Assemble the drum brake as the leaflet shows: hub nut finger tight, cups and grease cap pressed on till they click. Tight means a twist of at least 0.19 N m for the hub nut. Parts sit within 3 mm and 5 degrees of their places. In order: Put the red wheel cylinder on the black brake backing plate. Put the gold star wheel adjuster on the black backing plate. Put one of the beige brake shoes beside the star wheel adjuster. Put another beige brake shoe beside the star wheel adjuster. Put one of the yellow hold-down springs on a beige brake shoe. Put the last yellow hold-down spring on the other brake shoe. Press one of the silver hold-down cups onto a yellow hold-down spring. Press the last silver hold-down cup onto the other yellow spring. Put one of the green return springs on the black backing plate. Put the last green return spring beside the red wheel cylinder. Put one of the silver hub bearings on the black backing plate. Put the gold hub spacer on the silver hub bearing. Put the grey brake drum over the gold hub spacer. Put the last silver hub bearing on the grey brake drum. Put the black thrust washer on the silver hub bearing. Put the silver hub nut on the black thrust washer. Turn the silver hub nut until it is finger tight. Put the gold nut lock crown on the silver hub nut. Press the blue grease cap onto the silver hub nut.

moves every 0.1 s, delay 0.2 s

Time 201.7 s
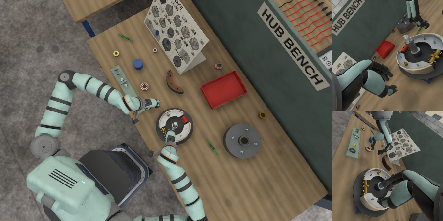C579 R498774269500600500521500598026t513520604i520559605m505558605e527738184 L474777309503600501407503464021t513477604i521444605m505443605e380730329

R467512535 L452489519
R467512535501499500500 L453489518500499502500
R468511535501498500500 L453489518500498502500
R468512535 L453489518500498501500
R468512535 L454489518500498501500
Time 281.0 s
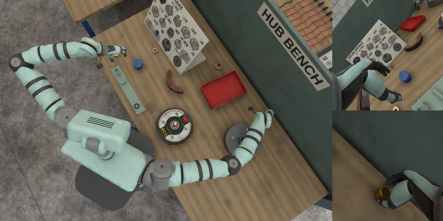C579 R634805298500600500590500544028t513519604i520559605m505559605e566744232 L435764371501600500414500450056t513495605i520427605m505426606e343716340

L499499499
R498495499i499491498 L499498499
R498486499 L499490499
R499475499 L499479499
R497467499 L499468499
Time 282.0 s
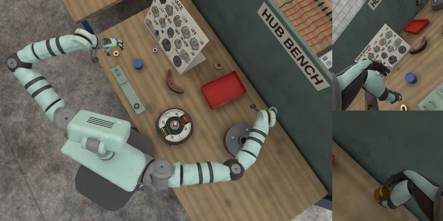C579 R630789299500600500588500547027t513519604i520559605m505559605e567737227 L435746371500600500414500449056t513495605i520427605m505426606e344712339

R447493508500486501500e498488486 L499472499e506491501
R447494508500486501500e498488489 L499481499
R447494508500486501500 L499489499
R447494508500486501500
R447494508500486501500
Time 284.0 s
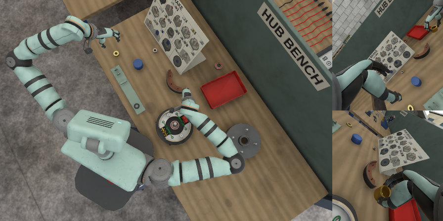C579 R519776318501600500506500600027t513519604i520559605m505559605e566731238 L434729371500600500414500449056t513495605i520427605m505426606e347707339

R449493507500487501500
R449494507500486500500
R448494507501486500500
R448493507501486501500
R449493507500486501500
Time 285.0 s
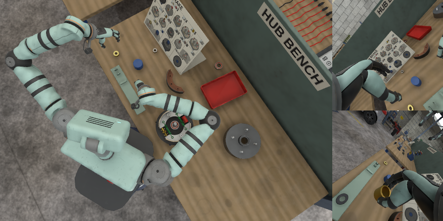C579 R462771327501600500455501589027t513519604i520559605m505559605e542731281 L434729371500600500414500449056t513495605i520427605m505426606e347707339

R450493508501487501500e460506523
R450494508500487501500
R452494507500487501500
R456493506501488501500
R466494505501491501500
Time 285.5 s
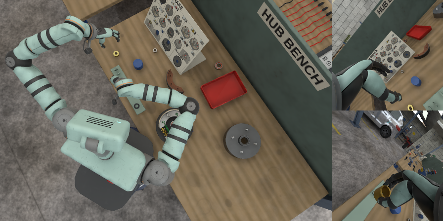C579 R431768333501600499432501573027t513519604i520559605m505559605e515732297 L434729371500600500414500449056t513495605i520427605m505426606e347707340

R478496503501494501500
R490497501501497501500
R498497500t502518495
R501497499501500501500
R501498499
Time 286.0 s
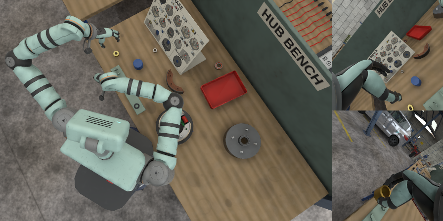C579 R417767335501600500423501564027t513519604i520559605m505559605e505732300 L434729371500600500414500449056t513495605i520427605m505426606e347707340

hold
hold
hold
R502498498 L501498498
R503499498 L502498497
hold
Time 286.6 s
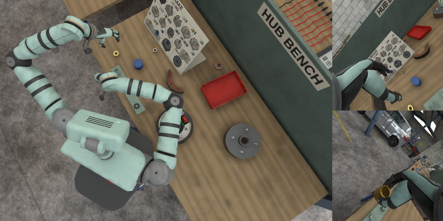C579 R417766335500600500423500564027t513519604i520559605m505559605e506732300 L434729371500600500414500449056t513495605i520427605m505426606e347707340

hold
hold
B499498498
B496490487
L502498497 B491478470
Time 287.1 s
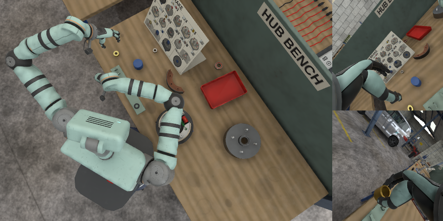C579 R418767335500600500423500564027t513519604i520559605m505559605e506733300 L435729371500600500414500449056t513495605i520427605m505426606e347707340

R505496495 B485466454
B481459444
B480457441
B481460446
B486469458
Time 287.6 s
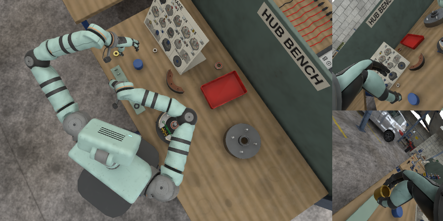C579 R444766321500600500434500575027t513519604i520559605m505559605e528732268 L466729354499600500407500463056t513495605i520427605m505426606e378707336

B492482474
B497491487
B498486483
B496473467
B493461452
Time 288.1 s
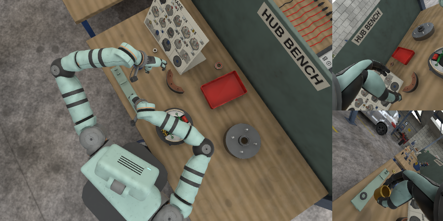C579 R460766308500600500442500582027t513519604i520559605m505559605e535733252 L486728338500600500404500474056t513495605i520427605m505426606e393707332

B491453444
B491452443
B492458450
B495471464
B497486482
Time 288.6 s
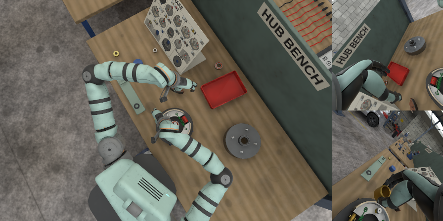C579 R490766285499600501458499591027t513519604i520559605m505559605e554732217 L521728310499600501400499491056t513495605i520427605m505426606e428707321

hold
hold
hold
hold
hold
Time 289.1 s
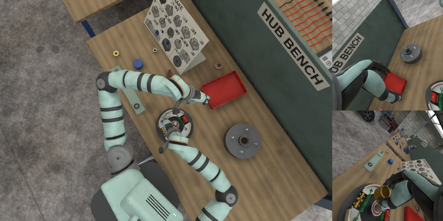C579 R497767278500600500464500593027t513519604i520559605m505559605e558732204 L530729301500600500400500497056t513495605i520427605m505426606e439707315

hold
hold
hold
hold
L496507505500498500500
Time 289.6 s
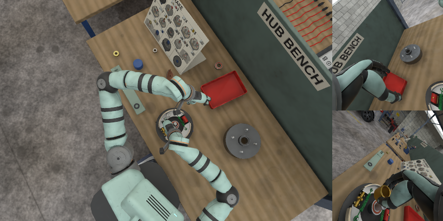C579 R498766277500600500464500593027t513519604i520559605m505559605e558732203 L530729300500600500400500498056t513495605i520427605m505426606e439707315

R502498498 L491516512500496500500
R508496503 L486524521500494500500
R515494508 L483531527501493500500
R520493511 L481535530501493500500
R522494510500501500500 L481535530500492500500
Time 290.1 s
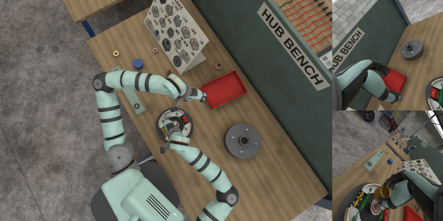C579 R501766279500600500464500593027t513519604i520559605m505559605e559733203 L526738308500600500400500490056t513495605i520427605m505426606e430711315

R516499506 L482535530500492500500
R508503503 L482535530500492500500
R503504500 L481535530501492500500
R500502499 L481534530501492500500
L481533529500492500500
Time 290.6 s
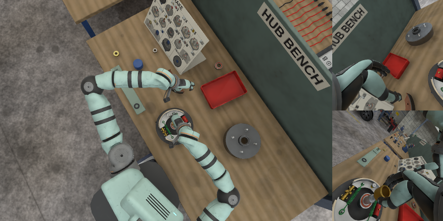C579 R509766283500600500464500593027t513519604i520559605m505559605e559734202 L517756324500600499403500478056t513495605i520427605m505426606e421713313

R500499498 L483531526500493500500
R500499498 L487523520501495500500
L492514513501496500500
L496506506
hold
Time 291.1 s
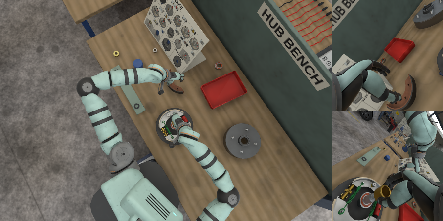C579 R509767283500600500464500593027t513519604i520559605m505559605e560734202 L508774339500600500406500465056t513495605i520427605m505426606e417714311

L499498498
hold
hold
hold
R500506499
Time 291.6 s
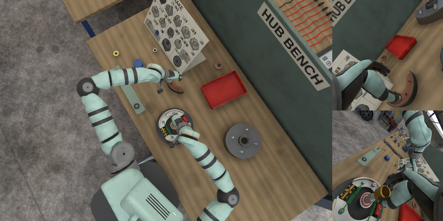C579 R509767283500600500464500593027t513519604i520559605m505559605e560734202 L507776341500600500407500463056t513495605i520427605m505426606e417714311

R500513499501500500500
R500516498
R500517498
R500518499t501518495i499491497m499492498
R499518499
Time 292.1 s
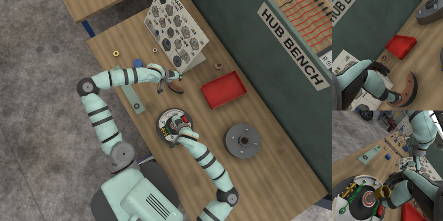C579 R509773283500600501465499594027t513519604i520559605m505559605e560738202 L507776341500600500407500463056t513495605i520427605m505426606e417714311

R499516498
R500513498
R500511498
R500508498
R500504499
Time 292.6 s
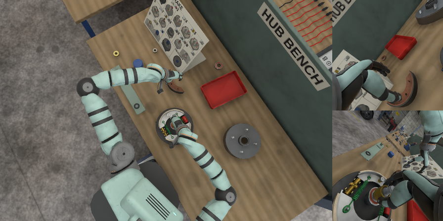C579 R509783283500600501464499593027t513519604i521559605m504559606e560745201 L507776341500600500407500463056t513495605i520427605m505426606e417714311

hold
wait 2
Rt500509498i499495499m500496499
Rt499500500i500499500m500499500
Rt500499500i500501500m500501500
Rt500499500i500502500m500502500
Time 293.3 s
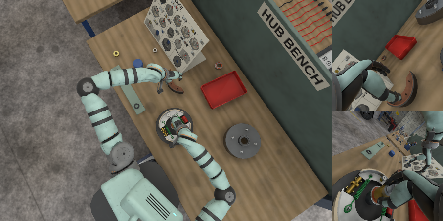C579 R509785284500600501464499593028t513519604i521559605m504559606e559746201 L507776341500600500407500463056t513495605i520427605m505426606e417714311

Rt500499500i500502500m500502500
R499498498t500498500i500503500m500503500
Rt500494500i500506500m500506500
Rt500495500i500504500m501505499
Rt500497500i499502500
hold
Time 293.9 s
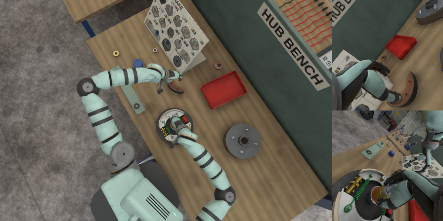C579 R509785283500600501465499593039t513514604i521565605m504565606e559746201 L507776341500600500407500463056t513495605i520427605m505426606e417714311

hold
hold
R500487498
R500476498 L501498497t500504500i500496500m500496500
R501469497 L509499491500501500500t500507500i500493500m500494500
R503466495500501500500 L519500483500502500500
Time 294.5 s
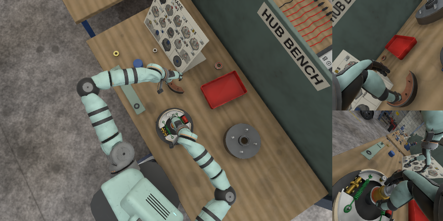C579 R509781283500600501465499593042t513512604i520566605m505567605e560743201 L507776341500600500407500463056t513495605i520426605m505426606e417714311

R512469486500503500500 L529500475500503500500
R522476476500506501500 L536501469500503500500
R530485468500508501500 L540501465501504500500m500499500e534510513
R534493463499510500500 L541501464501504500500e537507511
R535497461499510500500 L540501464500504499500
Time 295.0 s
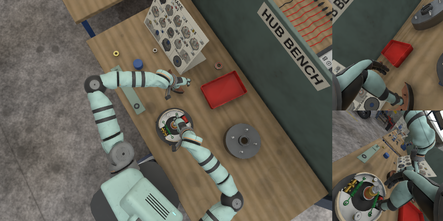C579 R516767276499600501471499596042t513512604i520566605m505567605e568734193 L521777330500600500405500468070t513502605i520420605m505420606e429719317

R535498462499510500500 L540501465500504499500
R535498462499510500500 L540501466500504500500
R535498461499510500500 L539502465500504500500
R536498461499511500500e514500454 L540502465500504499500
R536498461499511500500e511501454 L540501465500504499500
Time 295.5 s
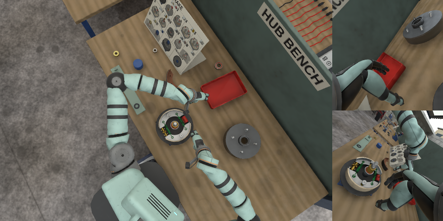C579 R533766258499600501487499599042t513512604i520566605m505567605e579733175 L542779313499600500403499474070t513502605i520420605m505419606e447722320

R535498461499510500500 L539501465500504499500
R535499462499510500500 L539503465500504499500
R536498462499510499500 L540501466501504499500
R536498461499510500500 L540501466500504499500
R535498461499510500500 L540501466500504499500
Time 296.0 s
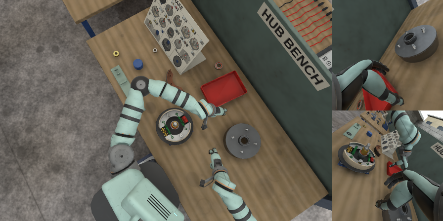C579 R553765238500600501507499600042t513512604i520566605m505567605e585732148 L564781294500600500402500482070t513502605i520420605m505419606e472727317

R535498462499511500500 L539502466500504499500
R535498463499511500500 L539502466500504499500
R535497463499510499500 L539502467500504499500
R534497463499510499500 L535502470500504499500
R534497463500510500500 L530501475501503499500
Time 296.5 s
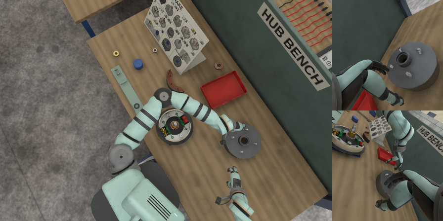C579 R575765215500600501528499596042t513512604i520566605m505567605e579728117 L588783273499600500401499490070t513502605i520420605m505419606e500732300

R532498465500510500500 L521499483501502499500
R530497468499509500500 L513499489500502499500
R522497476499507500500 L506499495
R514498485499505499500 L503499498
R507498493
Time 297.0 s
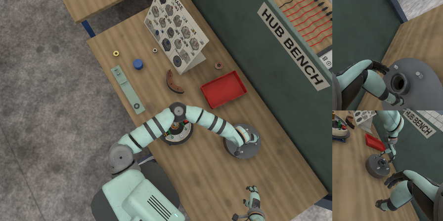C579 R591764197499600501544500590042t513512604i520566605m505567605e570724103 L601784262499600500400499495070t513502605i520420605m505419606e509734290

L499499500500500499500
R499498500500500500500
hold
hold
hold
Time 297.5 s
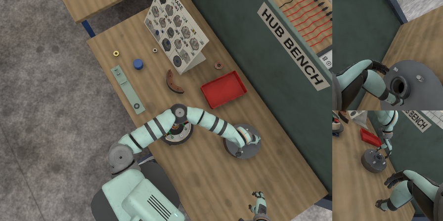C579 R596764192500600500548500588042t513512604i520566605m505567605e568723100 L602784262500600500400500495070t513502605i520420605m505419606e510735289

L498498501
R497499501 L497498502
R497499502
hold
R498498500
hold
L498499500
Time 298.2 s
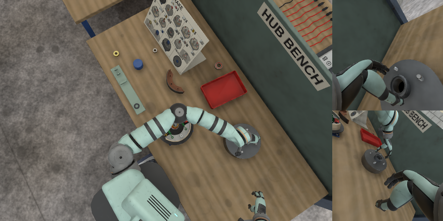C579 R595764193500600500547500588042t513512604i520566605m505567605e568723100 L602784262500600500400500495070t513502605i520420605m505419606e510734289

L498505501e501502498
L498513501e501506498
L498516501e502510497
L498516501
L498512500
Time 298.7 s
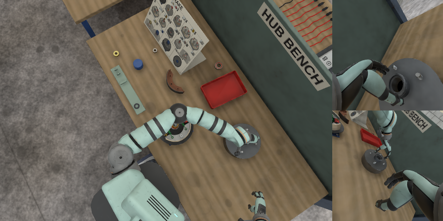C579 R595764193500600500548500588042t513512604i520566605m505567605e568723100 L602787262500600500400500495070t513502605i520420605m505419606e510735289

L498510500
hold
L498500500
Lt500499500i500502500m500502500
Lt500496500i500504500m500504500
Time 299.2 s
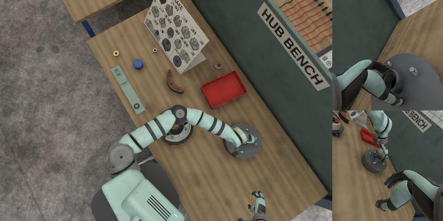C579 R595764193500600500548500588042t513512604i520566605m505567605e568723100 L602794262500600500400500495070t513502605i520420605m505419606e510739289

Li500504500m500504500
Lt500497500i500504500m500505500
Lt500497500i500504500m500505500
Lt500497500i500504500m500505500
Li500504500m500505500
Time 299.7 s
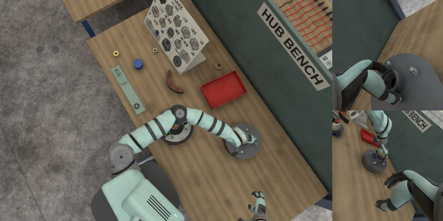C579 R595764193500600500548500588042t513512604i520566605m505567605e568723100 L602794262500600500400500495060t513498605i520425605m505426606e510739289

Lt500497500i500499500m500500499
Lt500497500i500499500
Lm500499500
Lt500497500
Lt500497500
Lt500501500
Lt500486499i500507500m500508499
Lt502470494i499516499m500516497
Lt503457487i499522497m500521494
Lt503459487
Lt503457485i498524496m499523494
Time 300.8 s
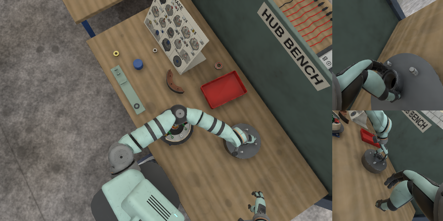C579 R595764193500600500548500588042t513512604i520566605m505567605e568723100 L602794262500600500400500495050t513491605i521428605m505428605e510739289

L499498500
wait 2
L494496500
L488494500
L479494499
L471494498
L468494497
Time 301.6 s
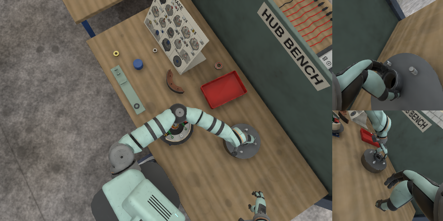C579 R596764193500600500548500588042t513512604i520566605m505567605e568723100 L600794262500600500400500495050t513490605i520427605m504428605e508739291

L468494497
L470495498
L473495498
L480497498
L487499499t502468492i498519498m501518496
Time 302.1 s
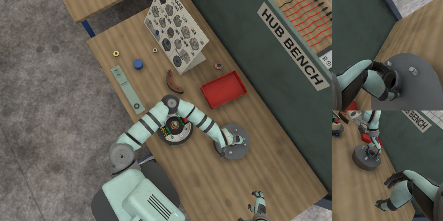C579 R595764193500600500548500588042t513512604i520566605m505567605e568722100 L584794261501600500400501495050t513490605i520427605m504428605e498736302

L493499499t501489499i499507500m500506499
Lt500501500i500499500m499500500
Lt500502500i500499500m500499500
Lt500502500i500499500m500499500
Lt500502500i500499500m500499500
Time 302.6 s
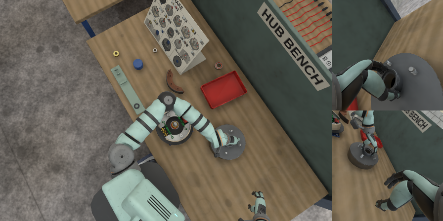C579 R595764193500600500548500588042t513512604i520566605m505567605e568723100 L580794261500600500400500495054t512491605i520425605m504425606e497736303

Lt500505499i500496500m500496500
Lt500512499i500489499m501490499
Lt500510499m501489499
Lt500506500i500495500m501495500
Lt500501500i500502500m501501500
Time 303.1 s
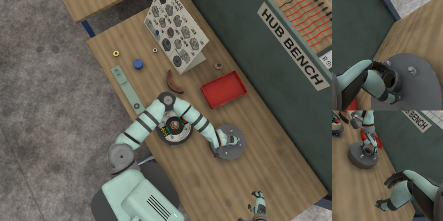C579 R595764193500600500548500588042t513512604i520566605m505567605e568723100 L580794261500600500400500495065t512497604i520419605m504420605e497736303

Li500505501m501504501
Li500505500m500505500
hold
Lm500502500
R499498501t500497500i500503500m500502500 L498496500
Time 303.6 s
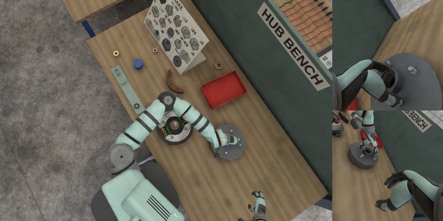C579 R595764193500600500548500588042t513512604i520566605m505567605e568723100 L580794261500600500400500495071t512502604i520419605m505419605e497736303

R498500505501498500500t500492500i500509500m500508500 L498487500e500490500
R498501509501497501500t500487500i500514500m500513500 L499477501500501500500
R498501510500496501500t500489500m500511500 L498473503501505500500
R498502511500496501500t500493500i500506500 L497475505501509500500
R498503514501495502500 L495484507502513500500
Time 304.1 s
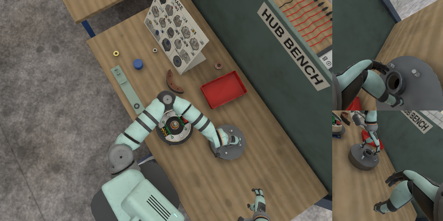C579 R595765195499600501545500589061t513503605i520577605m505577605e569724101 L580788261500600501400500497071t512502604i520419605m505419605e497732303

R497504516501494502500 L495492508502516500500
R497504518501494502500 L495496509502517499500
R497505519501493503500 L494497509503518499500
R497505519502493503500 L494497509503518499500
R497505519502493502500 L494497508502517499500
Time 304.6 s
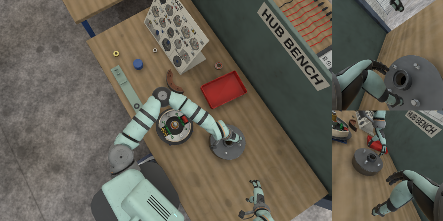C579 R594768205494600502534500594070t512498605i520581605m505580605e576730110 L578782266502600505404500528071t512502604i520419605m505419605e491731307

R498505520501493502500 L494497509502517499500
R498504520501493503500 L494497509503518499500
R497504520501493503500 L494497508503518499500
R497505520501493502500 L495497508502517498500
R498505520501493502500 L494497509502517498500
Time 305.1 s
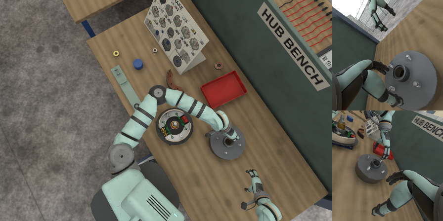C579 R594771216488599503520500598070t512498605i520581605m505580605e580736120 L575781271506599509418500558071t512502604i520419605m505419605e487734310

R498505519501493503500 L494497509502517498500
R497505519500493503500 L494497508502518498500
R497505520500493502500 L494497508502518498500
R497505520501493502500 L494497509502517498500
R497505520501493503500 L495497509502517498500
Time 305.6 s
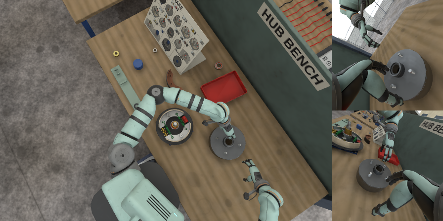C579 R593775227482598501507500600070t512498605i520581605m505580605e583741133 L573780275513599509442500581071t512502604i520419605m505419605e485738311

R497505519500494503500 L495497509501517498500
R497505519500494502500 L494497508501517497500
R496504518500495501500 L494497508501517497500
R495504517500497501500 L495498507501517498500
R495503517501498501500 L497500499501516498500
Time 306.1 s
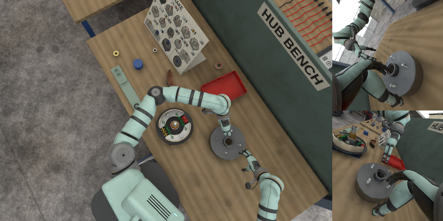C579 R592778237477597499495500600070t512498605i520581605m505580605e584744143 L571779280520598506468501595071t512502604i520419605m505419605e485741311

R495503518501498500500 L501502488501514498500
R493505523 L506505476501508499500e515502490
R491507529500500500500 L508507469
R489507531 L509507467
R489506528 L508506469500500500500
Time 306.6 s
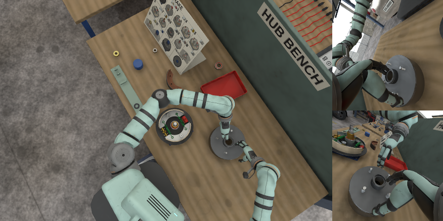C579 R589782248476597498492500600070t512498605i520581605m505580605e583747155 L572781274524597502491500600071t512502604i520419605m505419605e490743308

R492504521 L505504476
R494502514 L503502484
R496501507 L502501490
R498500503 L501500494
hold
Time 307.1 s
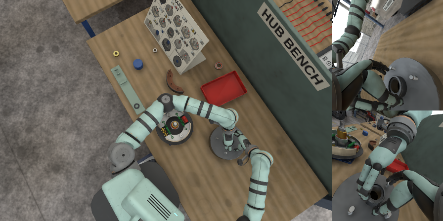C579 R585785261476597498492500600070t512498605i520581605m505580605e580748168 L576785262524597502491500600071t512502604i520419605m505419605e496745303

R498498500
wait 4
L499499499
R500498498 L500499498
hold
R499499498
